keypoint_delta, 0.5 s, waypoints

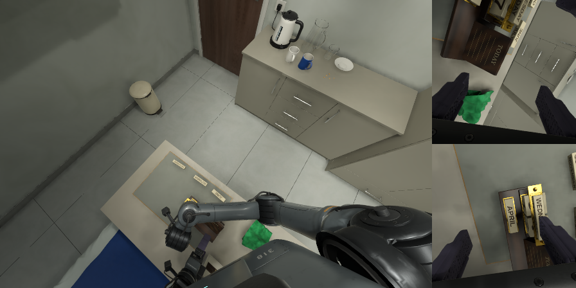R -158 787 -74, -17 98 13, 62 0 78, 94. L -50 776 -167, 39 72 58, 24 -68 69, 94. Base. Camera 988, 0 93 36, 100 0 0

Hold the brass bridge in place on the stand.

done
